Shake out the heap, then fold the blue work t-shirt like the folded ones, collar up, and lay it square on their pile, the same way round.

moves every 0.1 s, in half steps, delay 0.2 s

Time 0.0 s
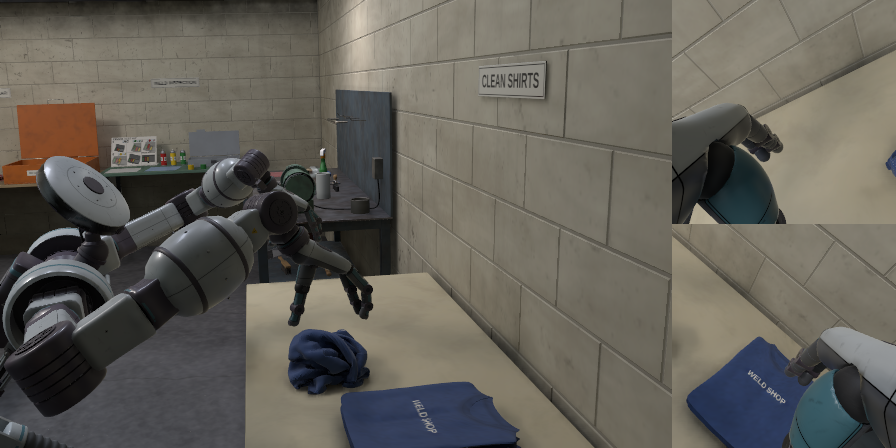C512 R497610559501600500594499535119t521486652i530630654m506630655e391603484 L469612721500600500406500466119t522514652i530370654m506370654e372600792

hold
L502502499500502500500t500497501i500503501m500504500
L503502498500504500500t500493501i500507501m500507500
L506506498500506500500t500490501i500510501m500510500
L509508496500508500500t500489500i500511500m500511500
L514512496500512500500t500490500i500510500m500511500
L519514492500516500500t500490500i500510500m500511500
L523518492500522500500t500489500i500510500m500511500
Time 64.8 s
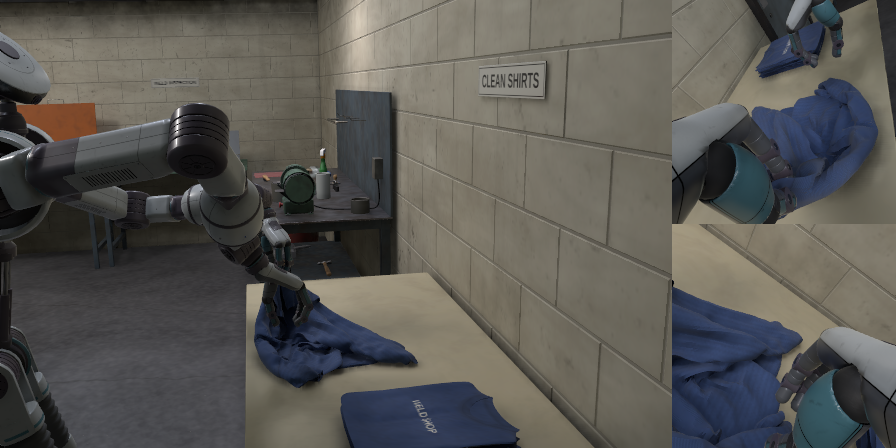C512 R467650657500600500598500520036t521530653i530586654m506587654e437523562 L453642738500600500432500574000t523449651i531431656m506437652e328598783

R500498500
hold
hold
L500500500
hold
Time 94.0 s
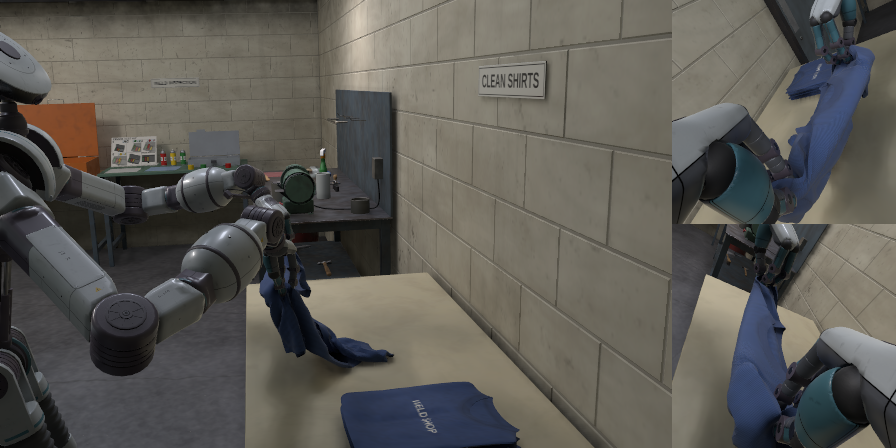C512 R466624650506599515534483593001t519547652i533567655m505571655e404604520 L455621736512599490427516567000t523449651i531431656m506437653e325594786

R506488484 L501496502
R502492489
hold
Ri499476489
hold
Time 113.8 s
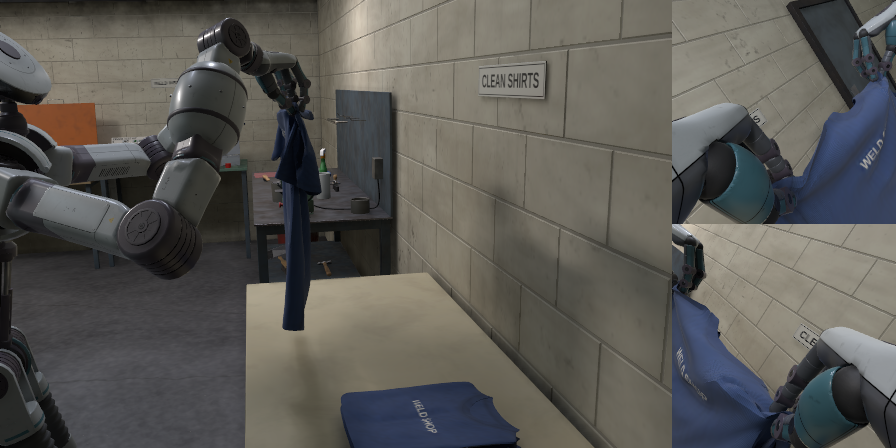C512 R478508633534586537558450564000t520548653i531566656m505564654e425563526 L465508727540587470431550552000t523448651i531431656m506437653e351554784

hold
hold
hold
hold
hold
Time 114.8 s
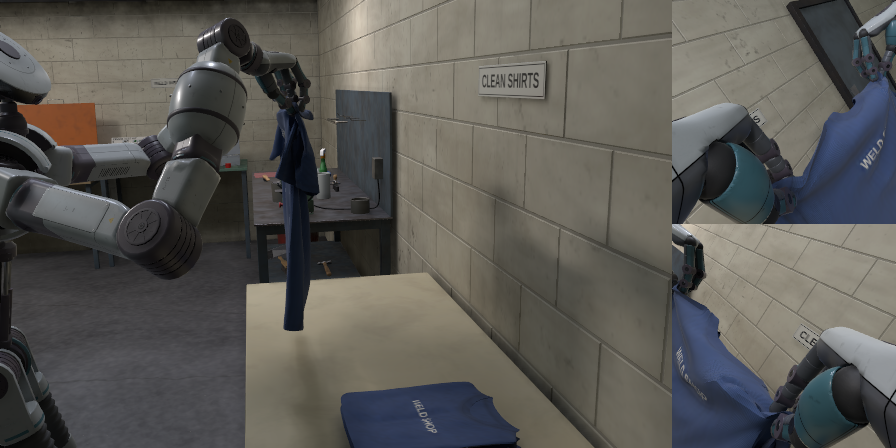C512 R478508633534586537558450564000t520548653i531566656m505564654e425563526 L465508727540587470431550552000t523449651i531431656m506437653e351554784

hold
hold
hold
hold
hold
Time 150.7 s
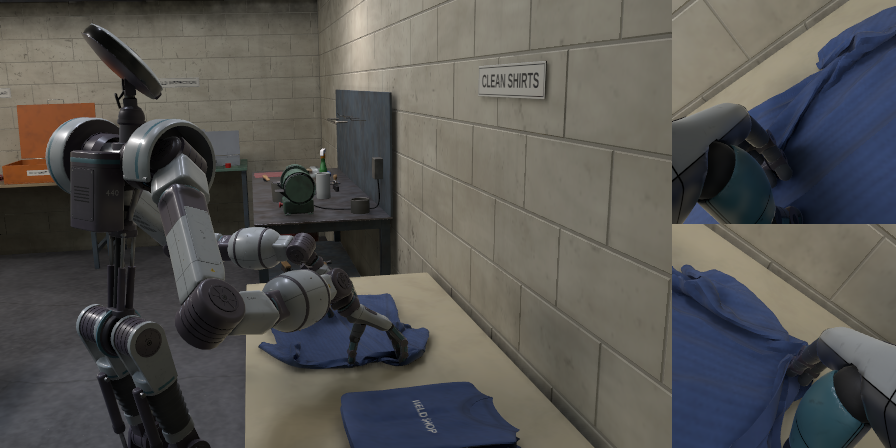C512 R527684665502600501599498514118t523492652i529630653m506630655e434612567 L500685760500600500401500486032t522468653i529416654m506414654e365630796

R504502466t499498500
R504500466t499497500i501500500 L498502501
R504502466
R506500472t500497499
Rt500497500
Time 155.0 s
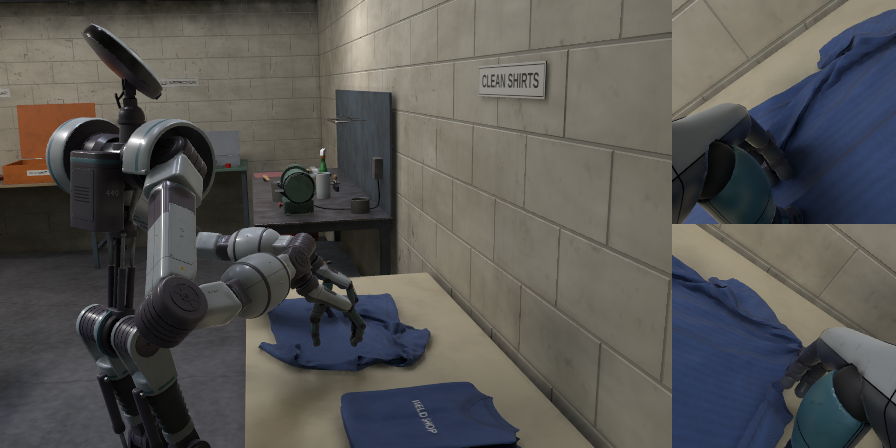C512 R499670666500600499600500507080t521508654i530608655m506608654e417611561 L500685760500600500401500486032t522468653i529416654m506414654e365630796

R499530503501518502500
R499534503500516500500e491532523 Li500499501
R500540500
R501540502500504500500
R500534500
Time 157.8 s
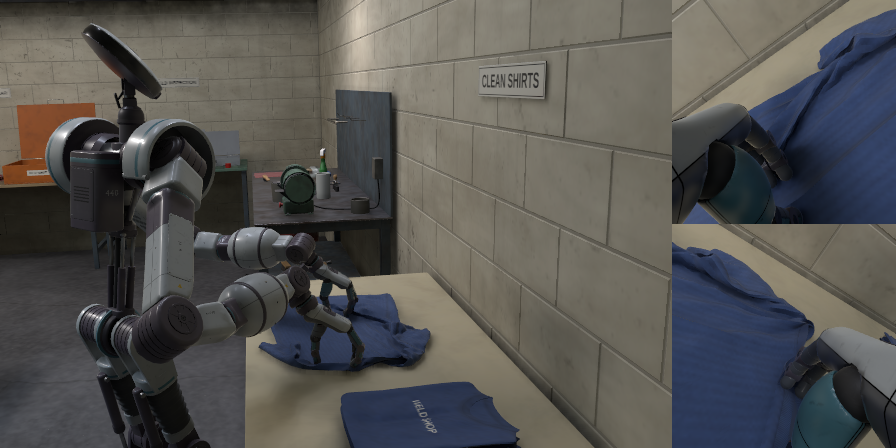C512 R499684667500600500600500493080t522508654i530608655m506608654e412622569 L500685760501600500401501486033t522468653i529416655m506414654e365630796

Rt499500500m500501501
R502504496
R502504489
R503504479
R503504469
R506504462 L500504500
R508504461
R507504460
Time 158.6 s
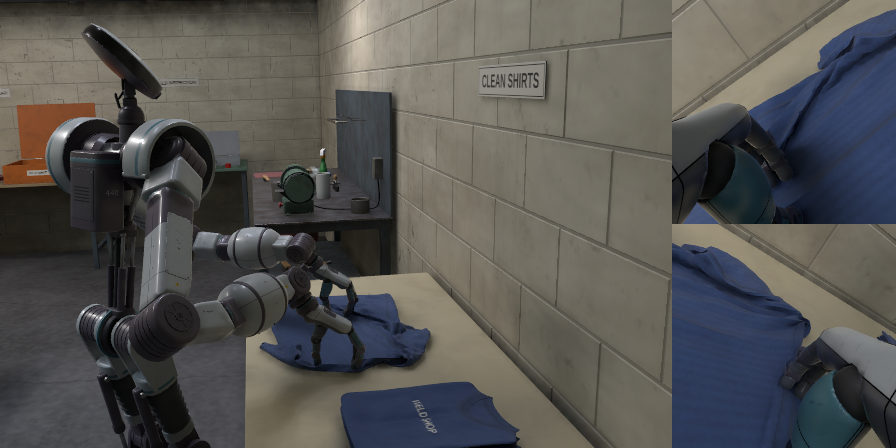C512 R499684662500600500600500493081t521508653i530608655m506609655e409618566 L500685760501600500401501486033t522468653i529416655m506414654e365630796

R507504460m500500499
R507502460
R506504462
R506502462t501500500
R506502462
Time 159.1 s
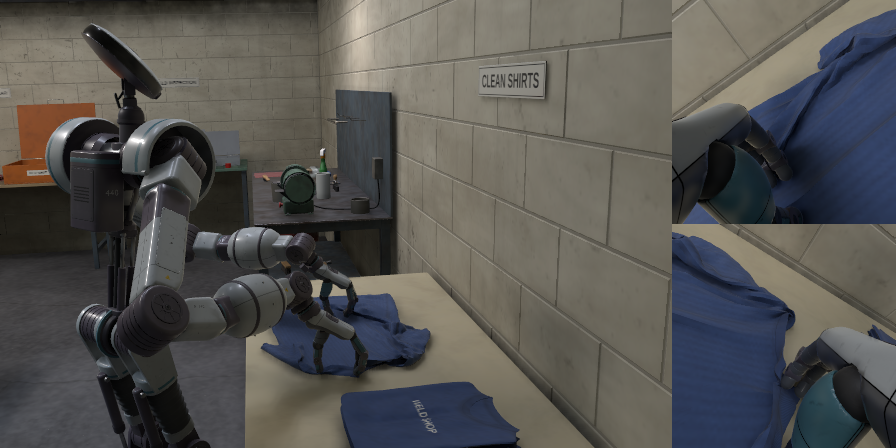C512 R501685652500600500600500493080t521508653i530608655m506608654e405612561 L500685760501600500401501486032t522468653i529416655m506414654e365630796

R506502462
R507502467
R504502473
R503502483
R502502492
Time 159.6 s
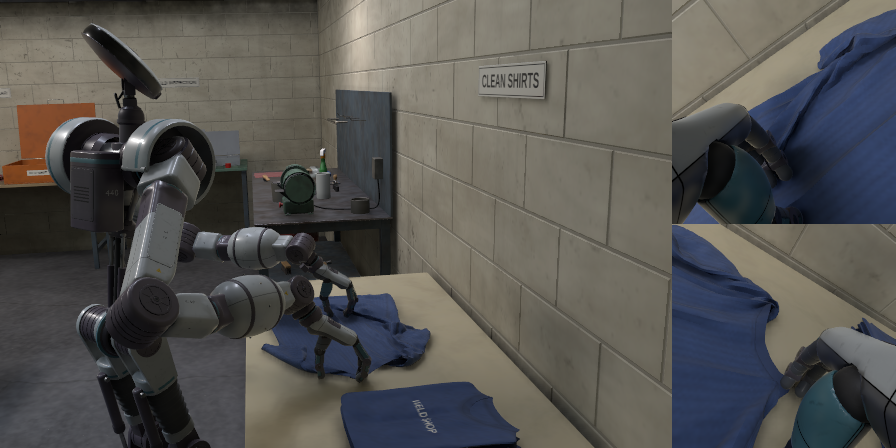C512 R502685643499600500600501493080t522508654i530608655m506608654e402607558 L500685760501600500401501486032t522468653i529416655m506414654e365630796

hold
hold
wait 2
R501496502t500502500i500497500m500497500
R501490502500498500500t500504500i500495500m500495500
R503480501
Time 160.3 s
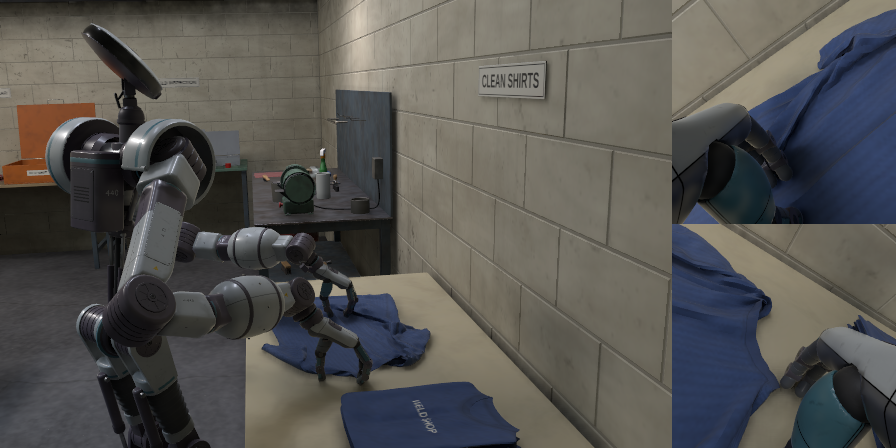C512 R502685642499600500600501493080t522508654i530608655m506608654e401607558 L500685760501600500401501486032t522468653i529416655m506414654e365630796

R504472499500496500500t500504500
R507462503500496500500t500507500i500496500m500498500
R508454504500494500500t499500500i500499500m500499500
R513448506502494499500t500502500i500498500m500499500e506488494
R518446505502492499500t500498500i500502500m500501500e497504502
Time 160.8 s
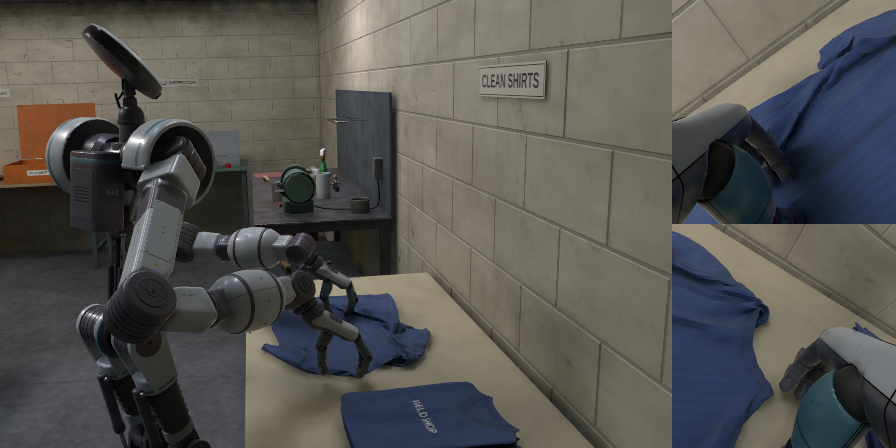C512 R504677643500600500600500496067t522515654i530601655m506603654e403603555 L500685760501600500401501486032t522468653i529416655m506414654e365630796

R524444511500484500500e498520511 L500502500
R532444515500476500500t500499500e517504503
R542446523500474500500e542492498
R550448529500472500500e555498504
R560450537500472500500e571498506
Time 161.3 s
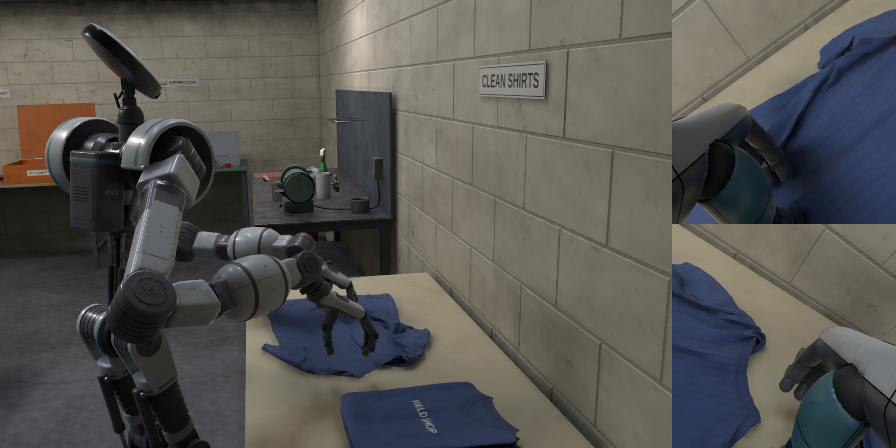C512 R509664645500600500600500509070t522513654i530603655m506604654e407603556 L500685760501600500401501486033t522468653i529416655m506414654e365630796

R565452540500472500500e587480500
R569456545500472500500e601466500
R568462548500472500500e602462504
R569468550502472499500e600464513
R569476550502472499500e594464514
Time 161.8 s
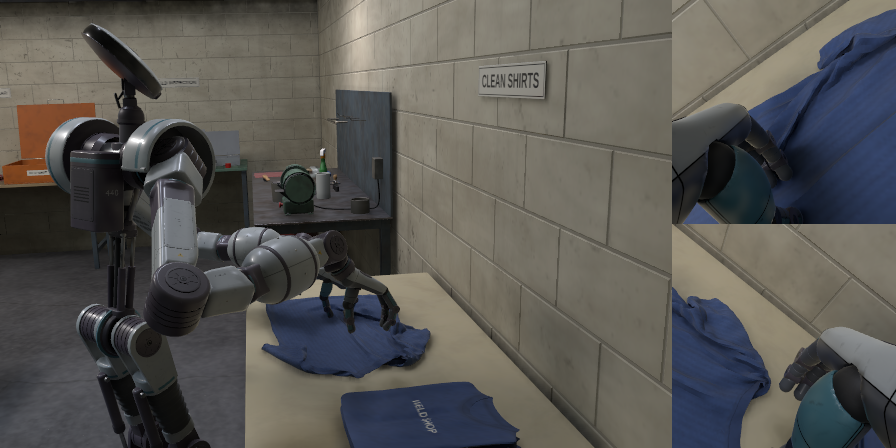C512 R525652655500600500594500533070t522513654i530603655m506604654e429598557 L500685760500600500401501486033t522468653i529416655m506414654e365630796

R567482549502472499500
R564490549500472500500
R559496549500472500500
R558500550502472499500
R554502553503472501500m500499500e580458530
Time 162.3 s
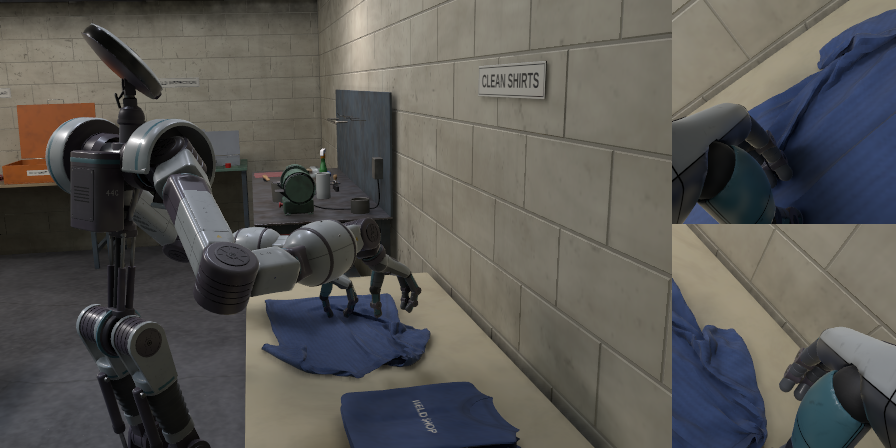C512 R541647668500600500583500556070t522513654i530603655m506604654e453589562 L500685760500600500401501486033t522468653i529416655m506414654e365630796

R554502555503472501500
R553504558500472500500
R553504561500472500500
R550504560502472499500
R544506555502474499500e574444549
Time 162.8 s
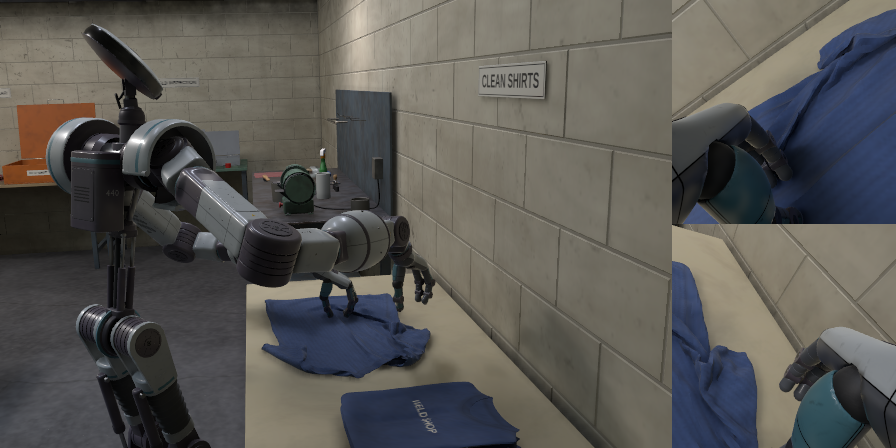C512 R555647682500600500567501575070t522513654i530603655m506603654e474577572 L500685760501600500401501486033t522468653i529416655m506414654e365630796

R537506548502478499500e565444548
R531506542500482500500
R523508535500486500500
R521506527502490499500
R515504519502492499500
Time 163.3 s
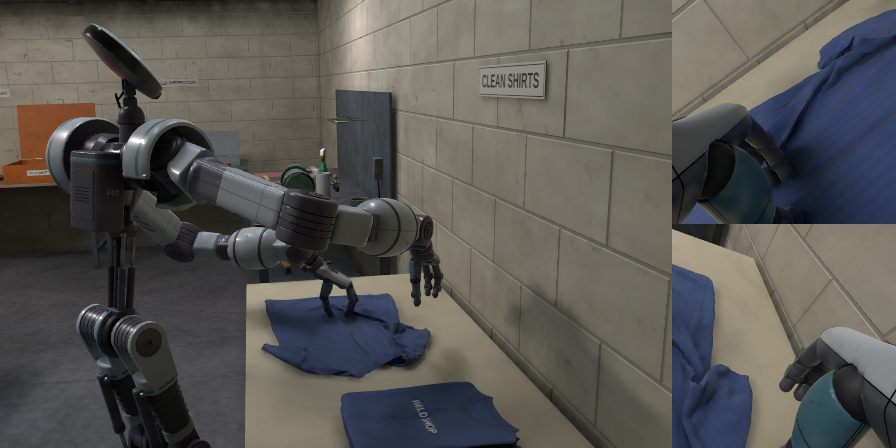C512 R565648695500600499550500587070t522513654i530603655m506603654e490563584 L500685760500600500401500486033t522468653i529416655m506414654e365630796

R511502512
hold
hold
hold
hold
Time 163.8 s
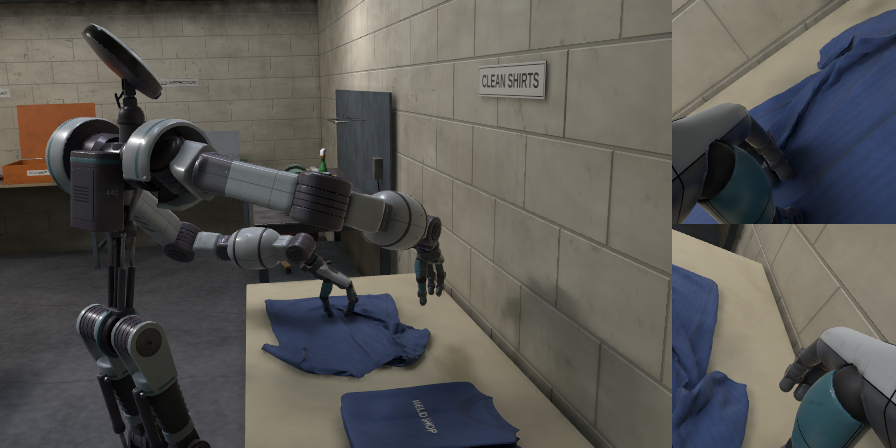C512 R568649699500600500546500589070t522513654i530603655m506603654e494558588 L500685760500600500401500486033t522468653i529416655m506414654e365630796

hold
Re496514498
Re493526497
Re493528497
Re489532495
Re491534497
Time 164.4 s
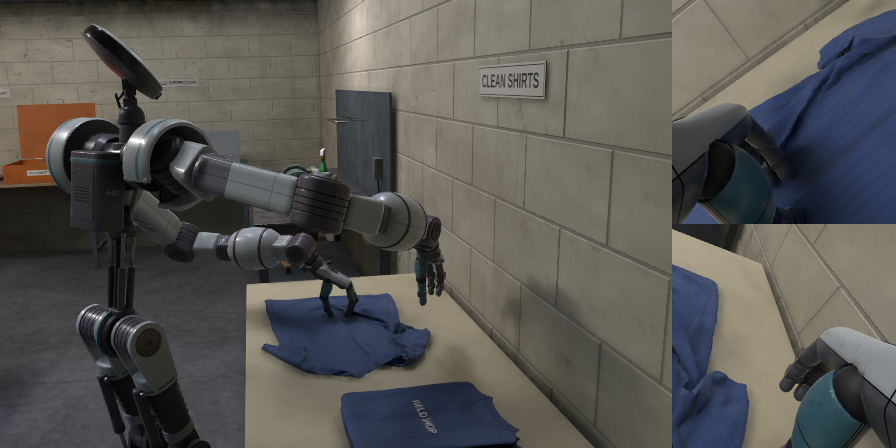C512 R568649699501600500546499589070t522513654i530603655m506603654e493562587 L500685760501600500401501486033t522468653i529416655m506414654e365630796

Re488540496
Re489538498
Re487544499
Re486548500
Re484552501
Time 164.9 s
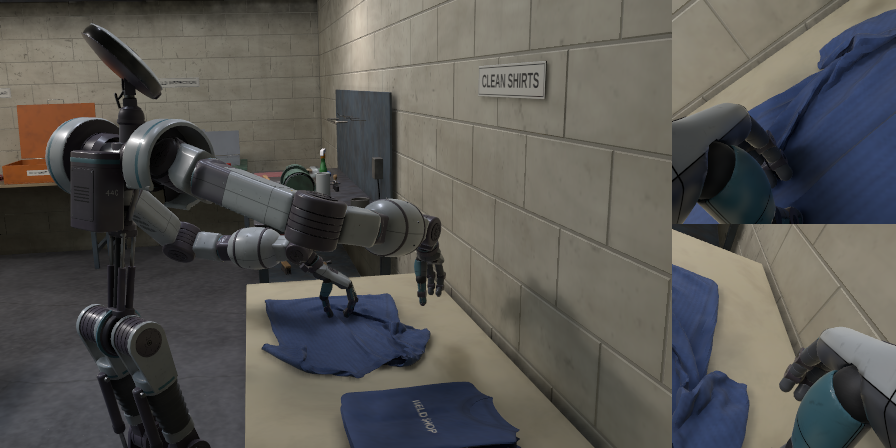C512 R568649699501600500546500589070t522513654i530603655m506603654e490572586 L500685760501600500401501486033t522468653i529416655m506414654e365630796

R501500502500498500500t500502500i500497500m500498500e489542505
R500504507i500498500m500499500
R498510516500496500500t500512499i500492500m500496500
R495520525500492500500t500501500i500498500m500498500
R494526535500488500500t500504500i500497500
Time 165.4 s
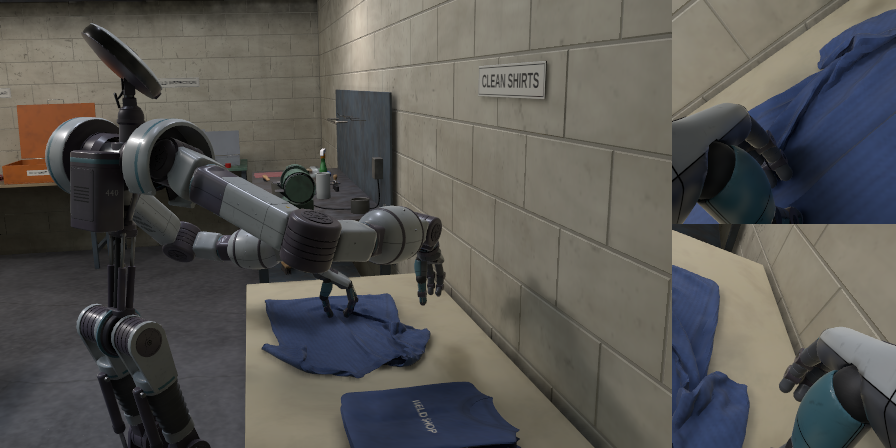C512 R568649699500600500545500589067t522514654i530601655m506602654e489580587 L500685760500600500401501486033t522468653i529416655m506414654e365629795

R492534542500486500500t500497500i500502500m500499500
R491542544500484500500i500501500
R492548542501482502500
R493548536501482502500
R494548531500484500500
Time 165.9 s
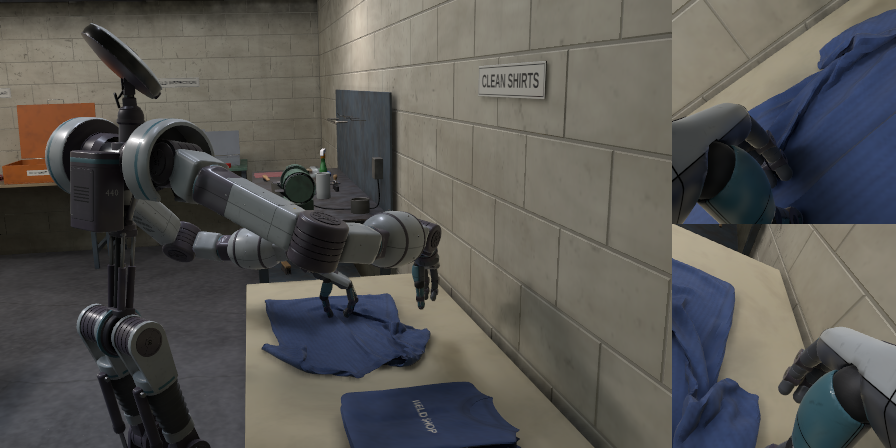C512 R566658709500600500534500594061t522517653i530599655m506599654e492586596 L500685760501600500401501486033t522468653i529416655m506414654e365629795

R495550525502484499500
R496552519502488499500
R498556511500492500500
R499556506
R499556506
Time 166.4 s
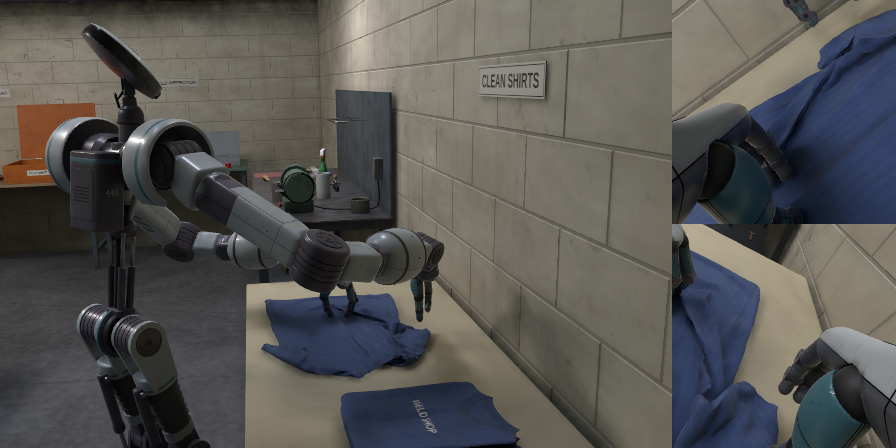C512 R564670716500600500522500598062t522517653i530599655m506599654e491598604 L500685760501600500401501486033t522468653i529416655m506414654e365629795

R499550503
R498542501
R502528499
R501516502
R501506502
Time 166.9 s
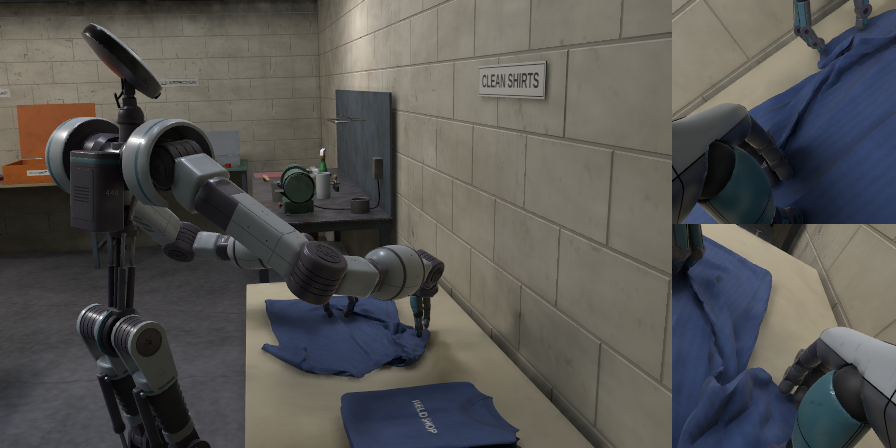C512 R564683716499600500521500598062t521517653i530599655m506599654e489605607 L500685760501600500401501486033t522468653i529416655m506414654e365629795

hold
hold
R500504500
R500506500
R500508500
R500508500
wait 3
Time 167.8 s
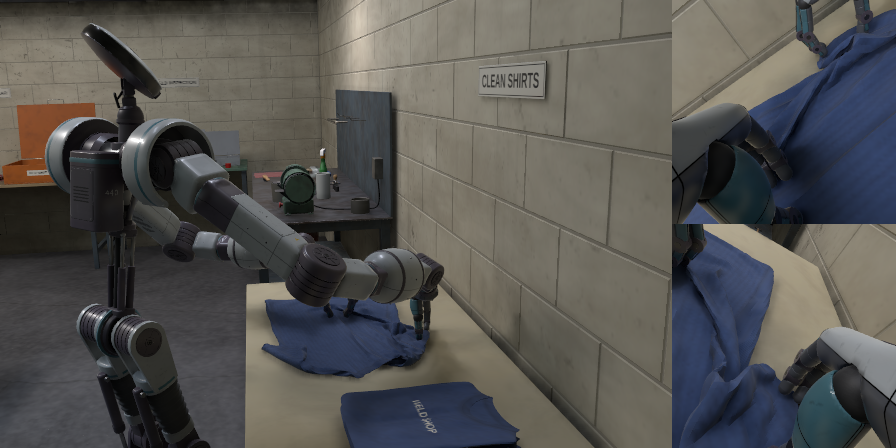C512 R564684717500600499521501598062t521517653i530599655m506599654e489606608 L500685760501600500401501486033t522468653i529416655m506414654e365629795

hold
R500506500
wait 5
Rt500503500i500497500m500498500
R500504500t500505500i500495500m500494500
Rm500495500
Ri500495500m500495500
Rt501505500i500495500m500495500
Ri500495500
hold
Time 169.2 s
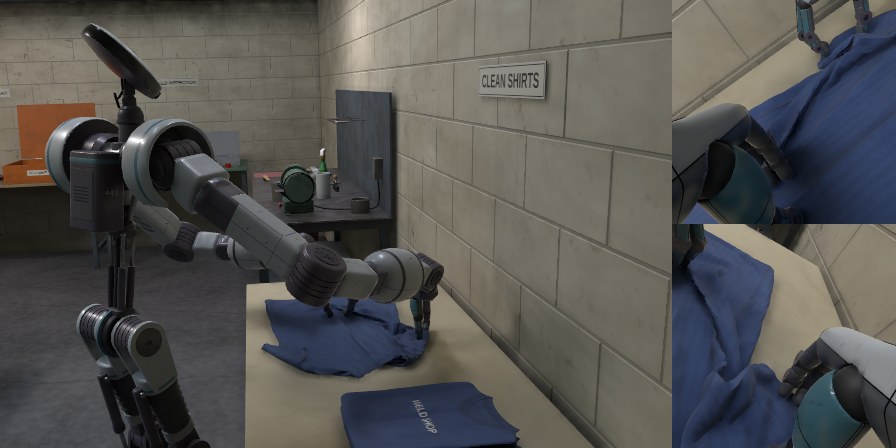C512 R564684716500600499521501598054t521519653i530593655m506593654e489606608 L500685760501600500401501486033t522468653i529416655m506414654e365629795

Rt500505500
hold
Rt500505500
Rt501509499i500494499m500497500
Rt502520496i500486497m500493498
Rt503531492i500479495m500489497
Rt503531491i500480494m500488497
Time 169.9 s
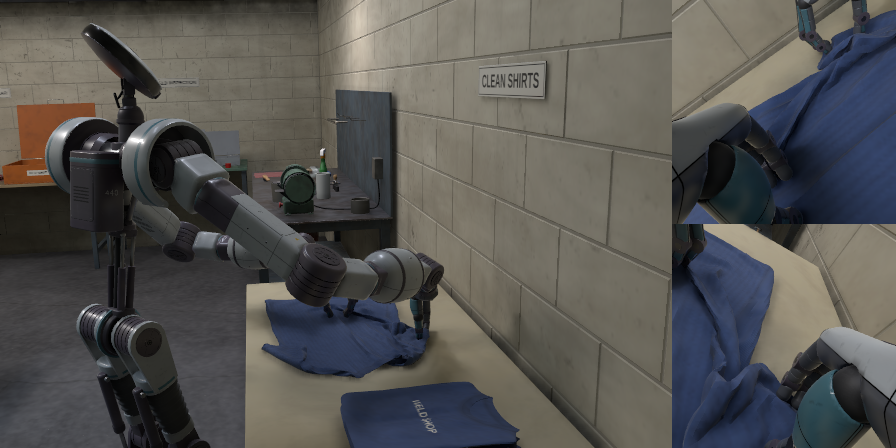C512 R564684716500600499521501598041t521526653i530586654m506588654e489606608 L500685760501600500401501486033t522468653i529416655m506414654e365629795

R502504499t502522493i500485496m500490498
R502502499t501514496i500489497m500491499
R500504500t501515495i499487496m500493499
Rt501516494i499485495m500493499
R500506500t501518493i499483495m500493499
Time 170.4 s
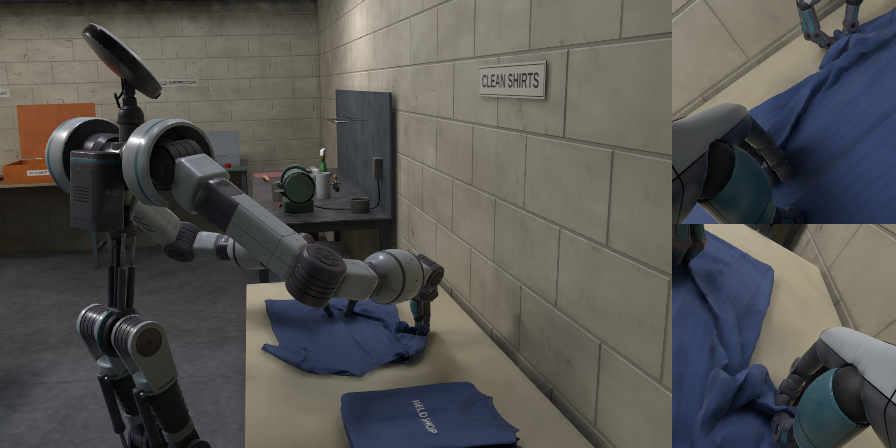C512 R564684716500600500521500598001t524550648i530571652m506573651e489606608 L500685760500600500401501486033t522468653i529416655m506414654e365629795

Rt502519493i500482494m500493499
R500506500t502520492i500481493m500493498
Rt502522491i499480492m500492498
Rt502523490i498480492
Ri498480492m501492497
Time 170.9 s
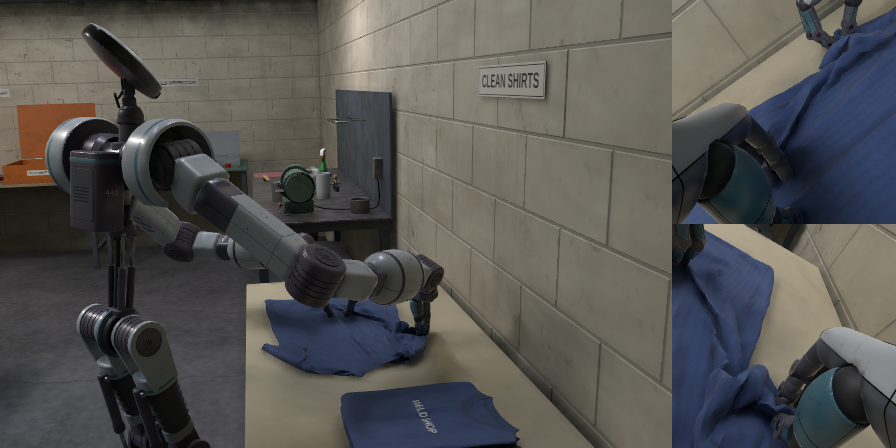C512 R564685717500600500521500598000t523550650i531569653m506569652e489606608 L500685760501600500401501486033t522468653i529416655m506414654e365629795

Rt503524490i500479492
Rt504525490i501479491
Ri502478491m501492497
Rt504526489
hold
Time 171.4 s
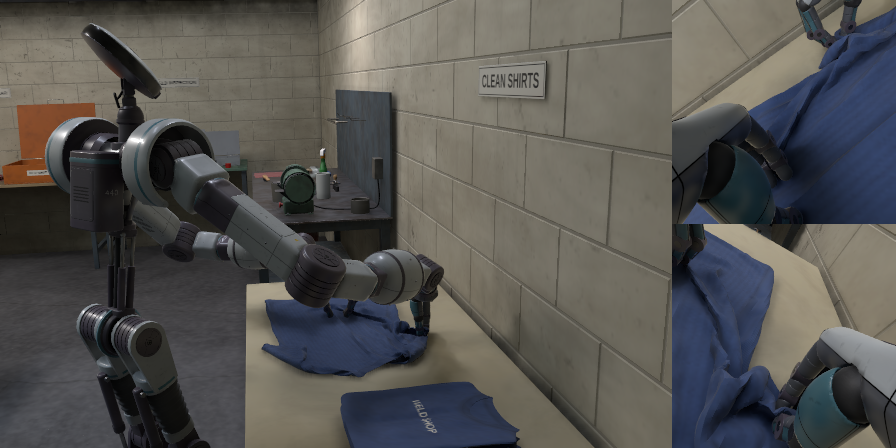C512 R564685717500600500521500598000t523550651i535566654m506568653e489606608 L500685760501600500401501486033t522468653i529416655m506414654e365629795

Rt503527489i491483493m500490496
Ri491486494
Ri492484493
Rt506527488i497479490m501488495
hold
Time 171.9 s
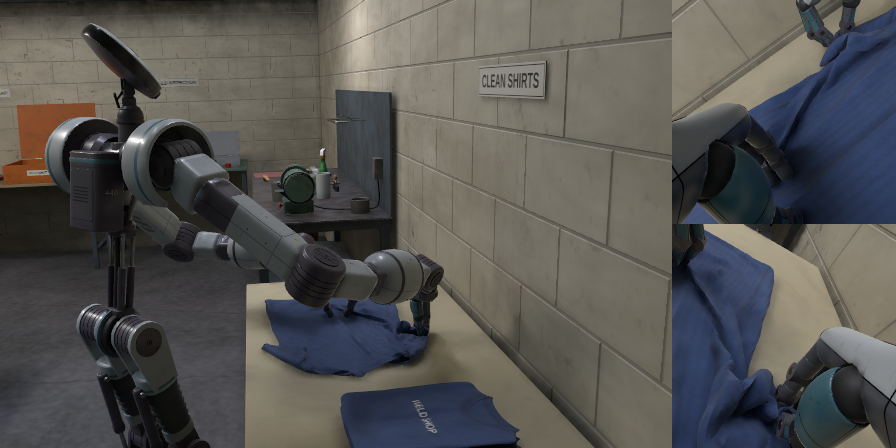C512 R564684717500600500521500598000t519551651i532565654m506568654e489606608 L500685760501600500401501486033t522468653i529416655m506414654e365629795

Ri498478490
hold
hold
Rt507529487
Rt507529487i499477489
R502502499500500500500
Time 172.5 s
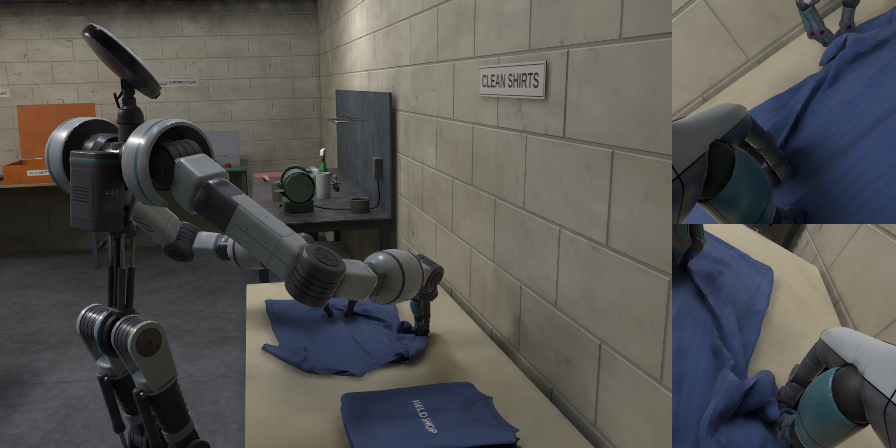C512 R564684717500600500521500598000t518550651i529565654m506568654e489606608 L500685760501600500401501486033t522468653i529416655m506414654e365629795

Rm500487494
R502498499503500501500
R501490497504502499500
R504478495504504499500
R507470496506504498500
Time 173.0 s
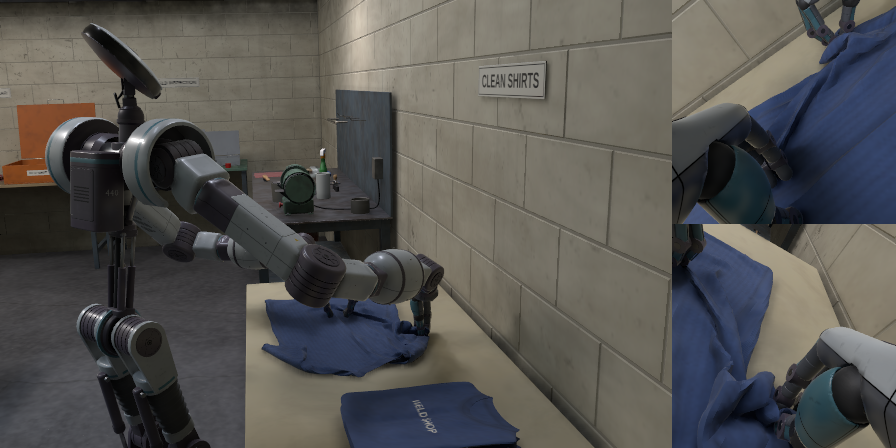C512 R564683716501600502522498598000t518550651i532563654m504567654e489606607 L500685760501600500401501486033t522468653i529416655m506414654e365629795

R511464495509504499500t507530487
R513462491511506498500
R517460489511508498500
R518460488511508498500m502487494
R523466487511508498500
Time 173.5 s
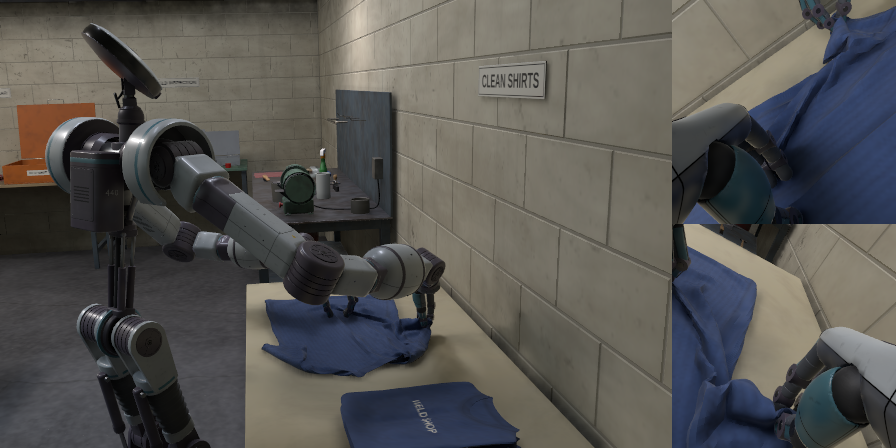C512 R568673715503599510527490596000t518551652i532563654m504567654e488602602 L500685760500600500401501486033t522468653i529416655m506414654e365629796

R526472485511510495500
R531476482511510495500
R533476478512510497500
R539478476514510496500
R543480474513512494500
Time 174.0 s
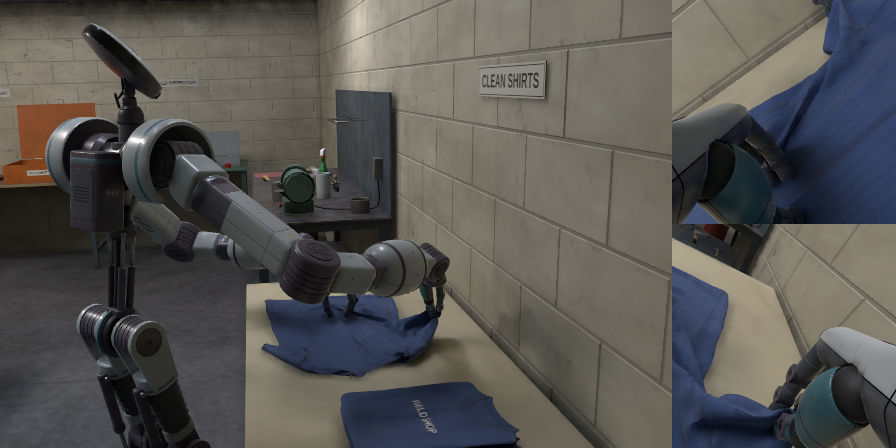C512 R574666711507598519533480592000t518551652i532563654m504567655e486601597 L500685760500600500401501486033t522468653i529416655m506414654e365629795

R545484474511512495500
R545486474511512495500
R544492476511512495500
R541496475512512492500e488518501
R540500478512512492500
